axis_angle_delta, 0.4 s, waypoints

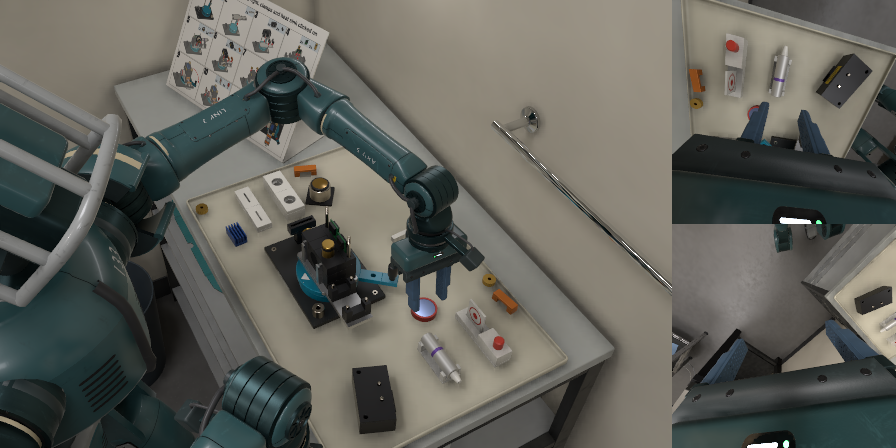R 371 -189 1168, 0 0 -100, 0 100 0, 110. L 526 241 1000, 7 -13 -99, -82 -57 2, 42. Base. Camera 469 -504 1935, -8 69 -72, 99 12 0

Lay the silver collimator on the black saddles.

right position: 0.0 0.0 0.0; rotation: 0.87 0.50 0.05 0.1
left position: 3.4 -2.7 -7.2; rotation: 0.83 0.55 -0.01 8.2
base: 0.0 0.0 0.0
